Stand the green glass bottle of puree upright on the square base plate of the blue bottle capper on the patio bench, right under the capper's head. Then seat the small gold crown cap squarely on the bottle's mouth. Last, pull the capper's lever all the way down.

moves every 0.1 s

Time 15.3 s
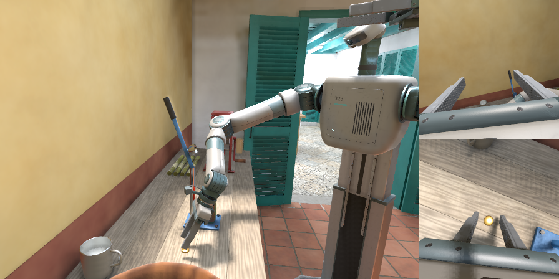C514 R477653456456590493484500599056e514555538 L588459427403508524524499597128e677507350

R496519501
R497518501
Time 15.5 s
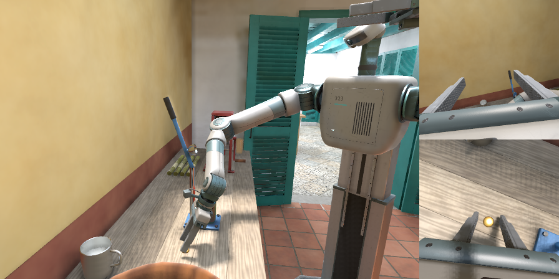C514 R476657456457590493484500599056e515557537 L588459427403508524524499597128e677507350

R498515501
R499511501
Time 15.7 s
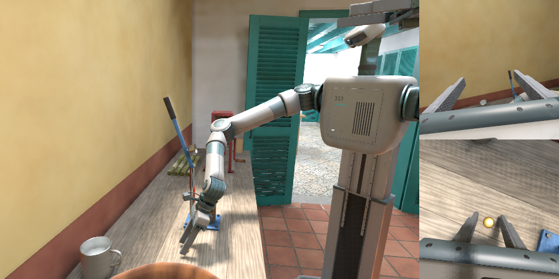C514 R476659456456590493484500599056e515558536 L588459427403508524524499597128e677507350

R500508501
hold
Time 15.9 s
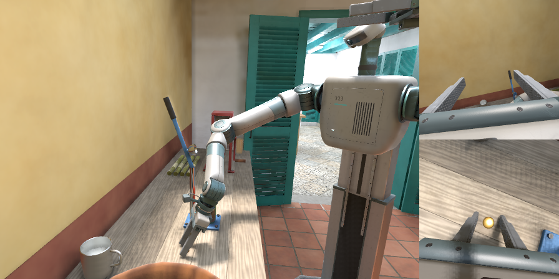C514 R476661456456590493484500599056e516559536 L588459427403508524524499597128e677507350

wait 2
R502499501
hold
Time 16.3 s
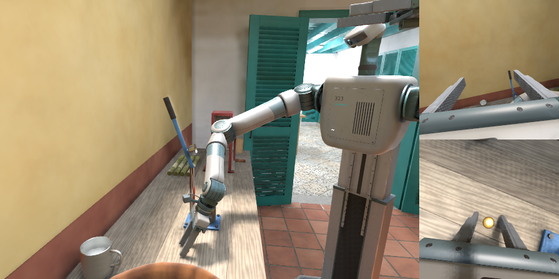C514 R476661456456590493484500599056e516560536 L588459427403508524524499597128e677507350

R503499501
R502500501
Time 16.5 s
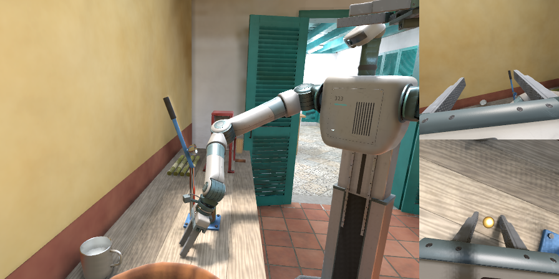C514 R476661456456590493484500599056e516560536 L588459427403508524524499597128e677507350

hold
hold
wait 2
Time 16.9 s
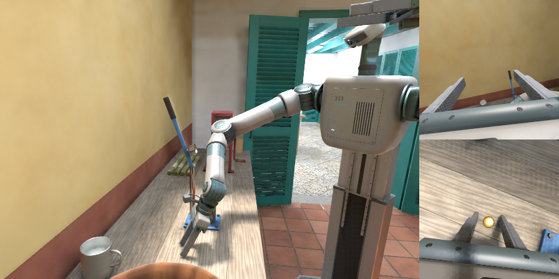C514 R476661456456590493484500599056e516560536 L588459427403508524524499597128e677507350

R501500501500500500473
hold
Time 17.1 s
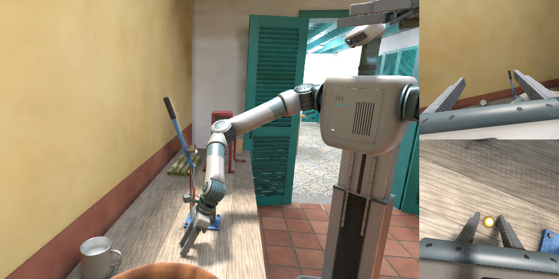C514 R476661456456590493484500599049e516560536 L588459427403508524524499597128e677507350

hold
hold
R501496502
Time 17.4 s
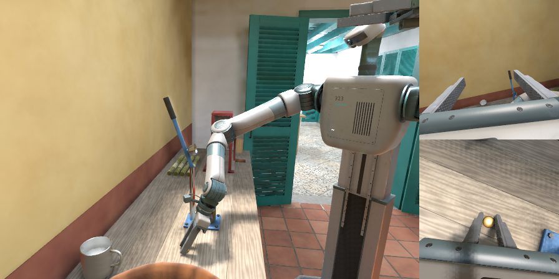C514 R476661456456590493484500599031e516560536 L588459427403508524524499597128e677507350

R502487502500499500497
R503475504500498500500e493484507
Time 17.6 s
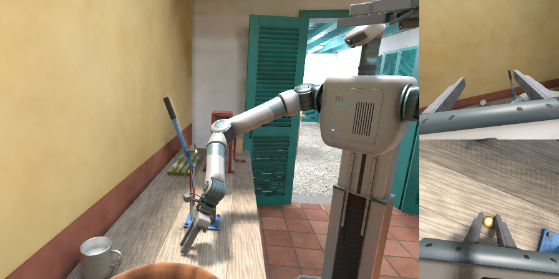C514 R477659456456590493483500599031e516559536 L588459427403508524524499597128e677507350

R506463507500497500500
R511455513500497500500
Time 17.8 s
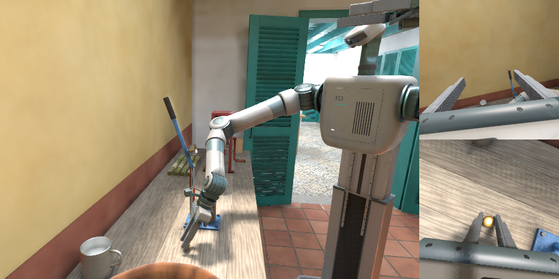C514 R477655457456590492482500598031e514556538 L588459427403508524524499597128e677507350

R517448518500496500500
R522445524500496500500
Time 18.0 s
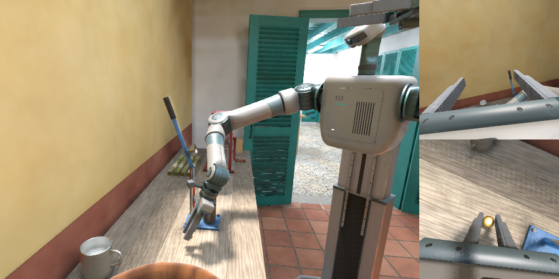C514 R479648459456589491480500598031e512552543 L588459427403508524524499597128e677507350

R526444528500495499500e490467539
R529446532500495499500
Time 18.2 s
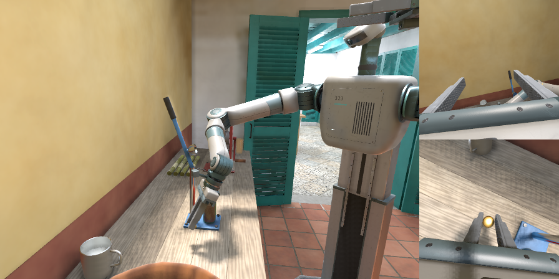C514 R484637464457589489477500597031e511547549 L588459427403508524524499597128e677507350

R532448535501495499500
R533450537501495500500
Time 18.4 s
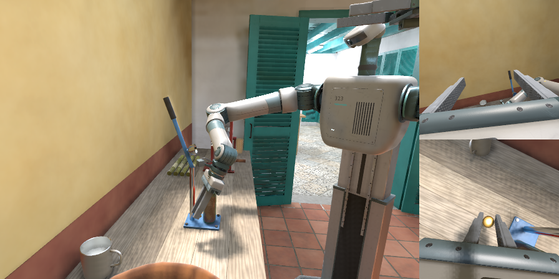C514 R489629470457590488474500597031e509542556 L588459427403508524524499597128e677507350

R534450538501495500500
R533451540500495500500
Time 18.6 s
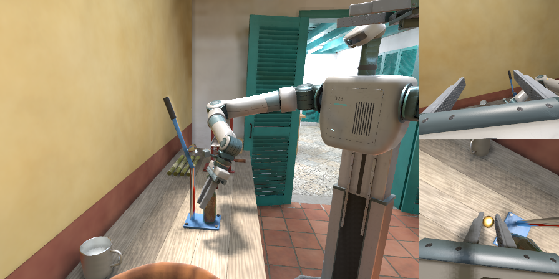C514 R494621476457589487472500596031e509538563 L588459427403508524524499597128e677507350

R532451540500495500500e504472544
R529451542500496499500
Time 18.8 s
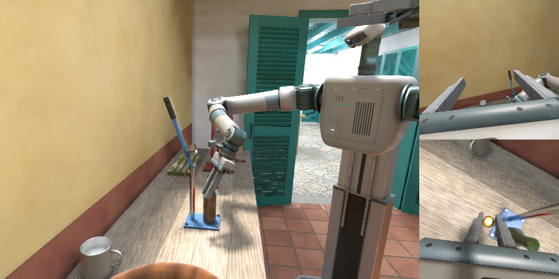C514 R498614482457589486469500595031e510534571 L588459427403508524524499597128e677507350

R526451542501496499500
R522453543501496499500
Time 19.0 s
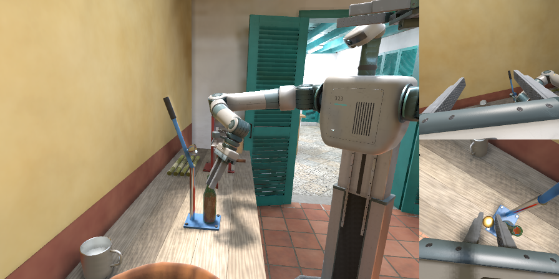C514 R502606488458590485467500594031e511530578 L588459427403508524524499597128e677507350

R517458543501496500500
R511467542500496500500
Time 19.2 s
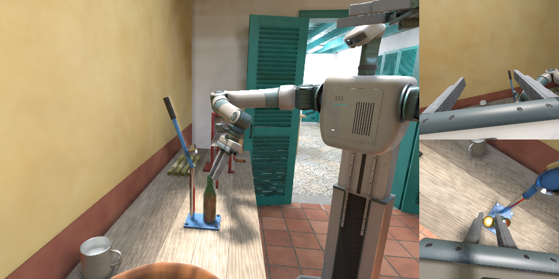C514 R504601493458590484465500594031e513526586 L588459427403508524524499597128e677507350

R505478540500497500500
R501489534500497500500
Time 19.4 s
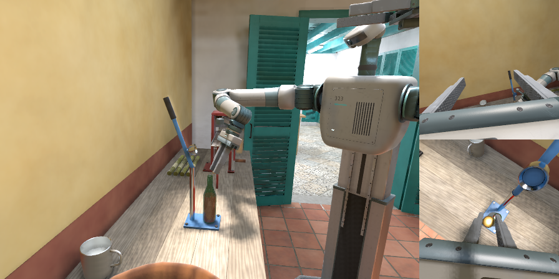C514 R505596501459590483463500593031e516524594 L588459427403508524524499597128e677507350

R499497526
R498501517
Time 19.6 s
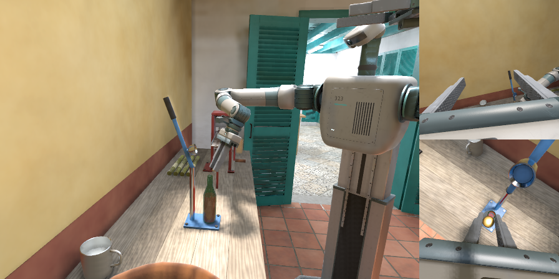C514 R505596505459589483462500593031e519523599 L588459427403508524524499597128e677507350

hold
hold
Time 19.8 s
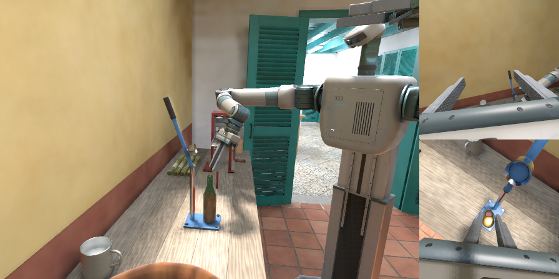C514 R504596507459590483462500592031e520523602 L587459427403508524524499597128e677507350

R501500501501500500500
hold
